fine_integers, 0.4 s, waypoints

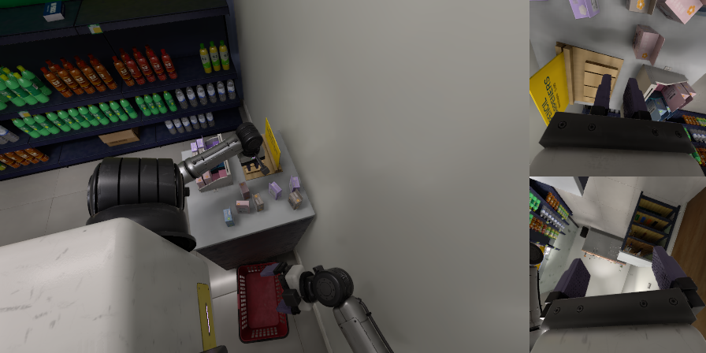R 210 72 241, -71 19 -68, 18 -88 -44, 94. L 251 522 183, 0 0 -100, -99 -11 0, 22. Base. Head 74 60. Camera 178 64 895, 13 48 -87, 96 -27 0
20969,7234,24083,-25478,-4903,10287,9400,25082,52180,18328,23335,-20996,-54,2184,0,0,0,12995,10520

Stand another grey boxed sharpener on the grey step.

20985,7213,24086,-25476,-4900,10286,9400,36141,43034,16079,24021,-20288,56,2184,-14,0,0,12992,10520
